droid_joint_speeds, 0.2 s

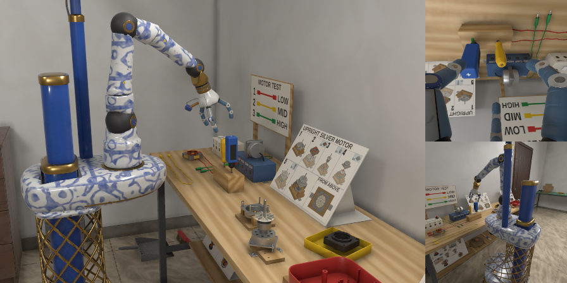R joints -50 -2 -40 127 -6 31 -44, 468 65 275, 40 4 -91, 47 85 25, 110, tips 0 -63 147, 55 32 147, -54 32 147. Torso joints 544. Base. Camera -202 -1609 656, 35 90 -25, 93 -36 0

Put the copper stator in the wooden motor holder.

[-0.17, 0.30, 0.24, -0.13, 0.42, -0.09, -0.36, 0.22, 0.000, 0.000, 0.000, 0.000, 0.000, 0.000, 0.000, 0.000, 0.000, 0.000, 0.000, 0.000, 0.00]
